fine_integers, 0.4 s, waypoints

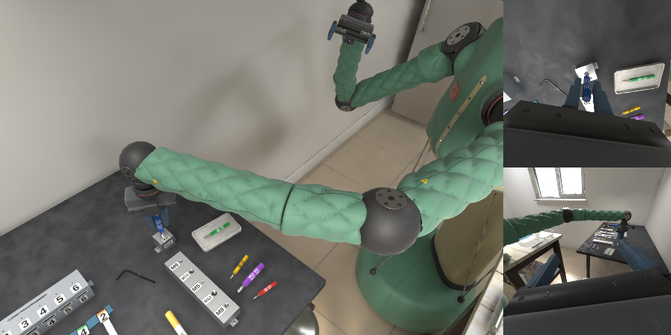R 513 -55 365, 23 97 -7, 95 -21 22, 110. L 977 496 99, 0 0 -100, -93 -36 0, 22. Camera 661 1010 798, 11 -73 -68, -99 -14 -1
51269,-5466,36503,-13370,-13309,-14876,11000,97698,49558,9943,25914,-17703,24,2236

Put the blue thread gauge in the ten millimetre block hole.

51294,-5484,36492,-13360,-13303,-14888,11000,97791,49661,10001,20076,-24161,-34,2236
